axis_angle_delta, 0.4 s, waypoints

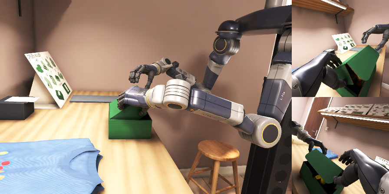R 525 -122 170, 37 56 -74, 70 36 62, 54, tips 15 13 125, 21 81 126, 4 82 125, -13 81 122, -28 84 109. L 579 63 118, 4 -66 -75, -76 47 -45, 52, tips 15 -14 125, 21 -81 126, 4 -81 125, -13 -78 122, -28 -78 109. Base. Camera 687 776 331, -20 -95 -23, -98 19 7

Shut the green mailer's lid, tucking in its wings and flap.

right position: -0.8 5.6 0.2; rotation: -0.37 -0.51 -0.78 15.7; gripper: 5.4; thumb: 0.0 0.0 0.0; index: 0.0 0.0 0.0; middle: 0.0 0.0 0.0; ring: 0.0 0.0 0.0; little: 0.0 0.0 0.0
left position: 0.1 0.1 -0.3; rotation: 0.47 0.88 -0.01 0.6; gripper: 5.2; thumb: 0.1 0.1 0.0; index: 0.0 0.0 0.0; middle: 0.0 0.1 0.0; ring: 0.0 0.1 0.0; little: 0.0 0.0 0.0
base: 0.0 0.0 0.0
